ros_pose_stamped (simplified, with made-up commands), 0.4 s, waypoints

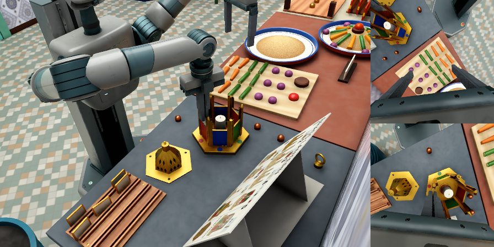R 568 17 118, 0 -1 -100, 42 91 -1, 3. L 481 340 241, 0 0 -100, -94 34 0, 128. Base. Camera 1076 -572 794, -53 52 -67, 75 66 -8
right_pose: {position: {x: 0.5678, y: 0.0168, z: 0.1181}, orientation: {x: 0.215, y: 0.977, z: -0.004, w: 0.001}}
right_gripper: {position: 0.0028}
left_pose: {position: {x: 0.4814, y: 0.3399, z: 0.2414}, orientation: {x: 0.575, y: -0.818, z: -0.002, w: 0.001}}
left_gripper: {position: 0.1280}
base: {forward: 0.0000, left: 0.0000, turn_left: 0.000}

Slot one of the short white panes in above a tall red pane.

right_pose: {position: {x: 0.5685, y: 0.0166, z: 0.1187}, orientation: {x: 0.215, y: 0.977, z: -0.001, w: -0.002}}
right_gripper: {position: 0.0138}
left_pose: {position: {x: 0.4816, y: 0.3400, z: 0.2413}, orientation: {x: 0.575, y: -0.818, z: -0.002, w: 0.001}}
base: {forward: -0.0001, left: 0.0001, turn_left: 0.000}
